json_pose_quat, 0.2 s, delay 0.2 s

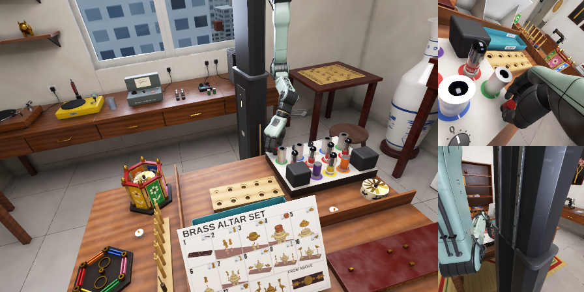R -174 -403 94, 1 1 -100, -92 -38 -1, 24, tips 20 35 148, 31 78 149, 8 78 150, -13 49 73. Base. Camera -710 -1263 818, 22 80 -56, 94 -33 -10
{"arm": {"position": [-0.174, -0.403, 0.094], "rotation": [0.005, -0.831, 0.556, -0.001], "gripper": 0.024, "thumb": [0.020, 0.035, 0.148], "index": [0.031, 0.078, 0.149], "middle": [0.008, 0.078, 0.150], "ring": [-0.013, 0.049, 0.073]}, "base": [0.000, 0.000, 0.000]}

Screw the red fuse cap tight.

{"arm": {"position": [-0.175, -0.404, 0.095], "rotation": [-0.003, -0.878, 0.478, 0.002], "thumb": [0.019, 0.035, 0.148], "index": [0.030, 0.078, 0.150], "ring": [-0.013, 0.049, 0.079]}}
